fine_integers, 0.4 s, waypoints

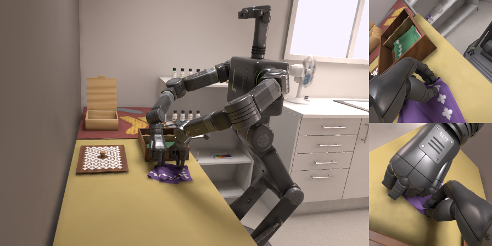R 452 87 20, 0 0 -100, 1 100 0, 0, tips 13 38 126, 23 49 125, 5 51 126, -10 43 56, -22 42 51. L 361 107 15, 1 7 -100, 7 100 7, 12, tips 15 -34 124, 23 -61 125, 6 -60 125, -10 -40 66, -21 -39 59. Base. Camera 704 1311 587, -26 -92 -28, -96 25 7
45186,8684,2003,116,31399,71,0,1313,3792,12558,2335,4897,12529,478,5104,12561,-997,4324,5579,-2175,4158,5102,36093,10671,1532,1062,31341,1058,1165,1531,-3350,12440,2340,-6073,12467,596,-5957,12504,-1019,-4010,6605,-2124,-3940,5940,0,0,0

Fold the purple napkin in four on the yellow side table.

45161,8696,2010,123,31434,78,0,1713,6118,11698,2023,3816,12092,502,4295,12145,-1009,4351,5557,-2106,4072,5178,36052,11302,1332,1026,31372,1014,0,1528,-4075,12450,2335,-5376,12539,598,-5366,12516,-1023,-4010,6598,-2087,-3943,5958,-4,-33,2
